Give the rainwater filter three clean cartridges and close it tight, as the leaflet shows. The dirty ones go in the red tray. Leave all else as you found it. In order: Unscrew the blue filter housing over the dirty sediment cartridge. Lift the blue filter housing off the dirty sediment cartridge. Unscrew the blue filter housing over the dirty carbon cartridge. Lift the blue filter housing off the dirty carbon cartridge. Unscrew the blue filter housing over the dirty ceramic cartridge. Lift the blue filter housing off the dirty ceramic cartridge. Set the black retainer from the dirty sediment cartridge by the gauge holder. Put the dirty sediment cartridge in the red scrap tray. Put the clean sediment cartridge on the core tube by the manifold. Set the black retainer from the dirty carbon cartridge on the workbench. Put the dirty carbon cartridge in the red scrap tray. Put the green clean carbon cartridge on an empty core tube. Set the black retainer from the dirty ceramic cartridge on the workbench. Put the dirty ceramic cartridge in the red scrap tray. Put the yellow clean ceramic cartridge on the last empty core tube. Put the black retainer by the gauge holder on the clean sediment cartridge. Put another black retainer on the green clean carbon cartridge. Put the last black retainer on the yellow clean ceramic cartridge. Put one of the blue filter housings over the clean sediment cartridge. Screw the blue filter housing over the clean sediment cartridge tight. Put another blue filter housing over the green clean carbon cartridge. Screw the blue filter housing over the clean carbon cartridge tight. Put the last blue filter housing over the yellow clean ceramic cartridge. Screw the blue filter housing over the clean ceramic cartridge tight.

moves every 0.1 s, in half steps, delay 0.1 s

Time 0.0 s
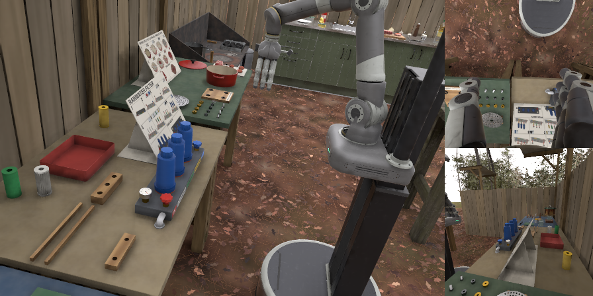C529 R563620649500600500481500402152t500408676i530590678m500590678r470590678e633521586

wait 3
R500502500e498490504
Re497482506
Re495478507
Re495476507
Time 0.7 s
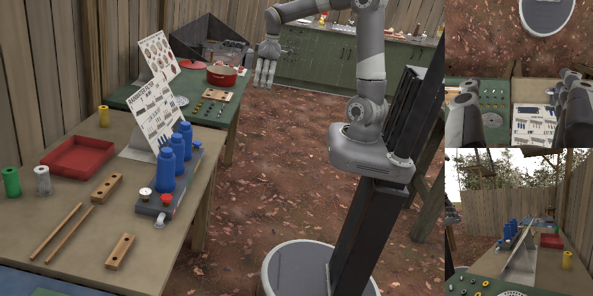C529 R563621649500600500481500402152t500408676i530590678m500590678r470590678e632518587

Re495474508
Re493470511
Re493468511
Re491468511
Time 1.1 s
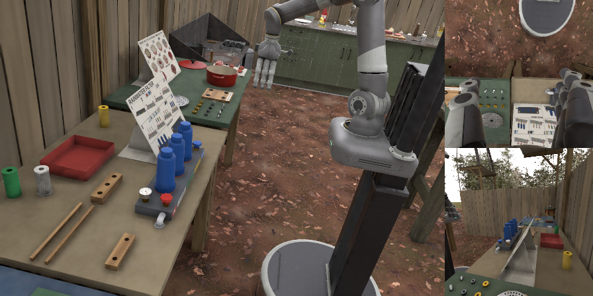C529 R563621649500600500481500402152t500408676i530590678m500590678r470590678e630511589

Re491468511
Re491468513
Re491468513
Re491468513
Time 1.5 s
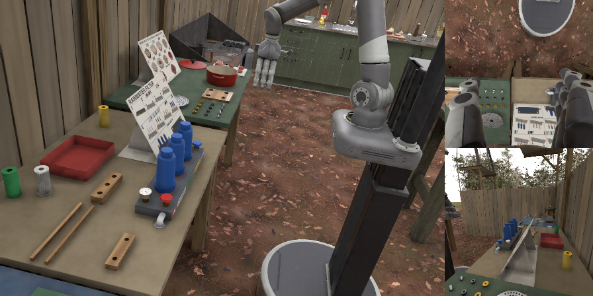C529 R563621649500600500481500402152t500408676i530590678m500590678r470590678e628504592

Re491468515
Re489468515
Re489468515
Re489468515
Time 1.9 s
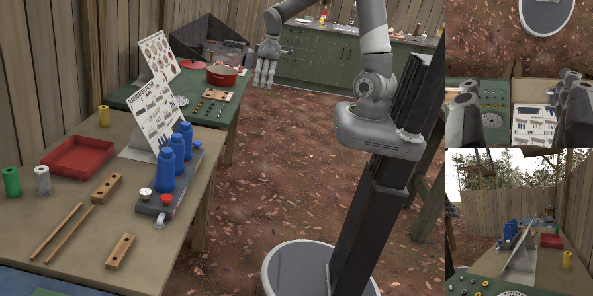C529 R563621649500600500481500402152t500408676i530590678m500590678r470590678e626497595

R500498500e489472513
Re493478511
Re495484508
hold
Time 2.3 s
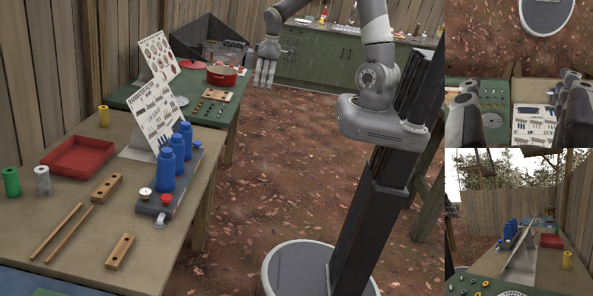C529 R563621649500600500481500402152t500408676i530590678m500590678r470590678e624492598

Re498492502
hold
R500498500
hold
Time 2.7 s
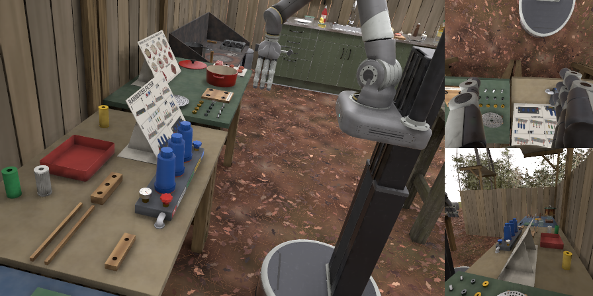C529 R563621649500600500481500402152t500408676i530590678m500590678r470590678e623491599

hold
R500500496500504500500t500501500i500499500m500499500r500499500
R492502483500528500500t500509500i500491500m500491500r500491500
R485502465500556500500t500512500i500488500m500488500r500488500
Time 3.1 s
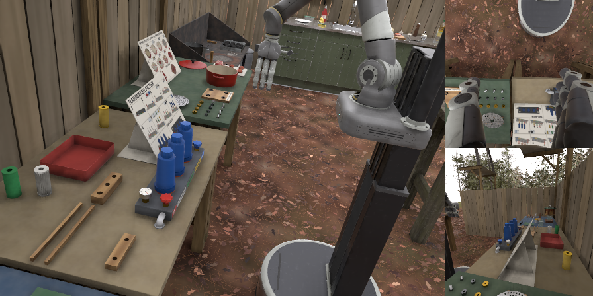C529 R563621647500600500472500404152t500410676i530588679m500588679r470588679e623491598

R478504454500574500500t500511500i500489500m500489500r500489500
R475504448500582500500t500509499i500490499m500490499r500490499
R477506448500584500500t500507499i500489499m500489499r500489499
R480506450500586500500t500507500i500489500m500489500r500489500
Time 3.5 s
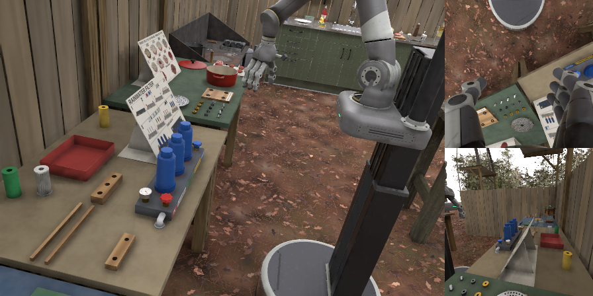C529 R557622636500600500421500438126t500423676i530572678m500572678r470572678e619490591

R478506450500586500500t500507500i500488500m500488500r500488500
R477506448500584500500t500507500i500487500m500487500r500487500
R477506448500584500500t500508500i500488500m500488500r500488500
R478504450500586500500t500508499i500488500m500488500r500488500
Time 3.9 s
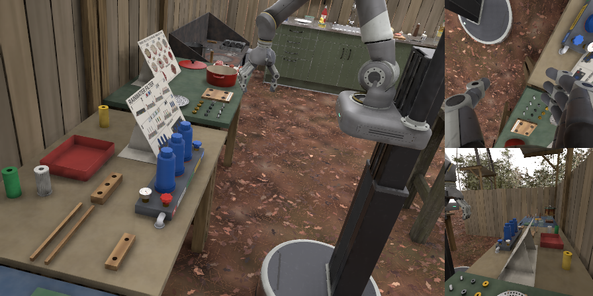C529 R552623625500600500400500500104t500430676i530558678m500558678r470558678e615489585

R478504450500586500500t500509499i500488500m500488500r500488500
R477506448498584502500t500510500i500488500m500488500r500488500
R477506448500584502500t500511500i500495500m500495500r500495500
R478506450500584500500t500511500i500495500m500495500r500495500
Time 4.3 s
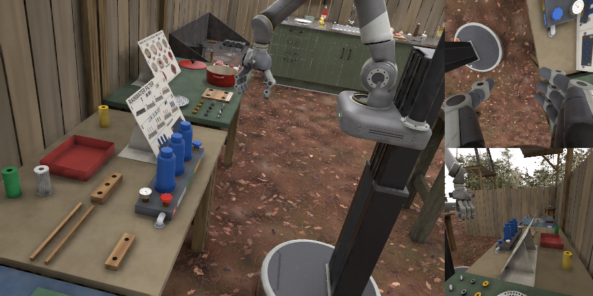C529 R547625613500600500422500563082t500440676i530545678m500545678r470545678e612489578

R478506450500584500500t500511500i500496500m500496500r500496500
R476506450500586500500t500511500
R478506450500586500500t500501500i500499500m500499500r500499500
R477506448500586500500t500510499i500493499m500493499r500493499
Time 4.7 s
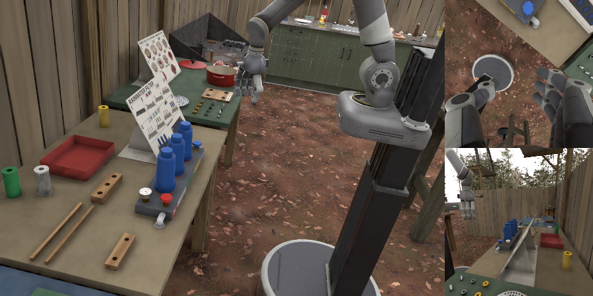C529 R542626601501600500486500599068t500451676i530542678m500542678r470542678e608490571

R477506448500586502500t500505500i500499500m500499500r500499500
R475506446500588502500
R477506446500590500500
R477506448500590500500
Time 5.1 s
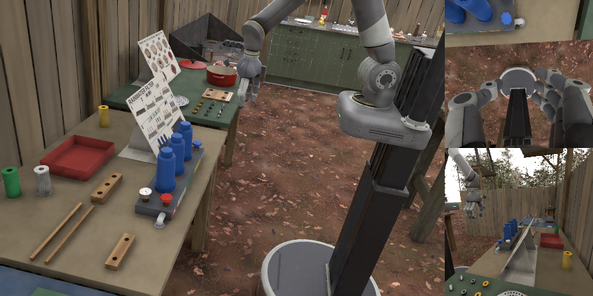C529 R537628590500600500545500589061t500456676i530541678m500541678r470541678e604492562

R475506446500590500500i500501500m500501500r500501500
R475506444500592502500
R475506444500592502500
R475506444500592500500
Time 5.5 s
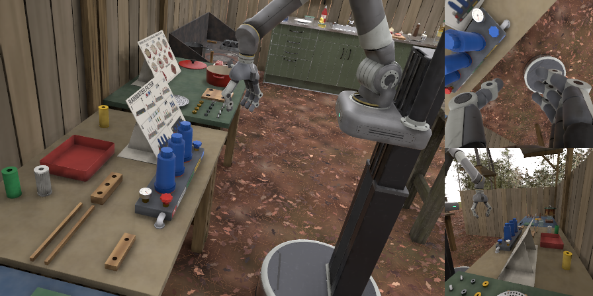C529 R531629578500600500593500538062t500456676i530541678m500541678r470541678e601494551

R475508446500594500500
R475508444500594500500
R477506446500588500500
R480504458500570500500e490526435
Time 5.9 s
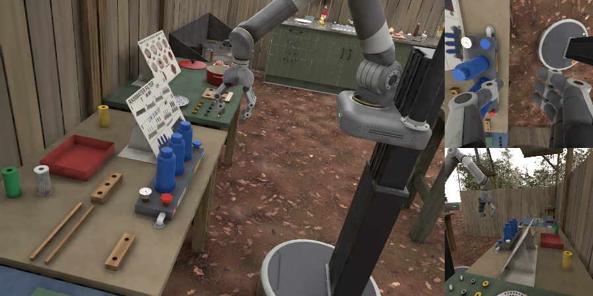C529 R526630565500600500595500467062t500456676i530541678m500541678r470541678e598499538

R487504471500548500500e493526438
R493502487500522502500e497514468
hold
hold
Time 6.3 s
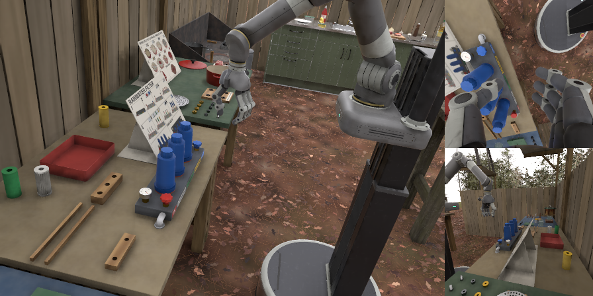C529 R524631561500600500585500447062t500456676i530541678m500541678r470541678e597503530

hold
B502500502
B510500508
R500500500 B522500517
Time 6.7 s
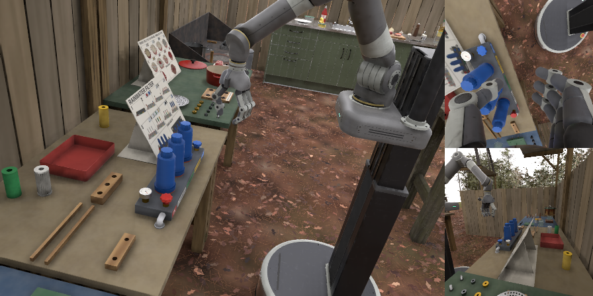C529 R523631560499600500586501449062t500456676i530541678m500541678r470541678e595503530

B534501527
B545501537
R498500496 B553502542
B558503547
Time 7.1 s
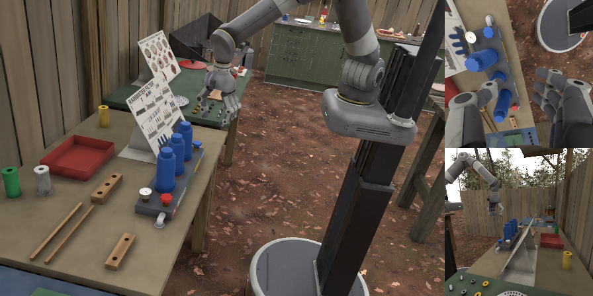C529 R504631548499600500591500458062t500456676i530541678m500541678r470541678e580502525

B561503548
B560503546
B557502545
B551502540
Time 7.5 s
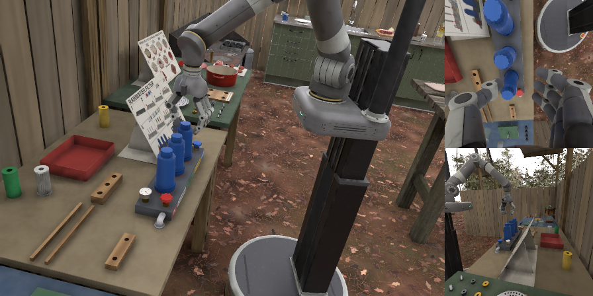C529 R481631527500600500596500472062t500456676i530541678m500541678r470541678e560503516

B543502534
B532501525
B519501514
R502498504
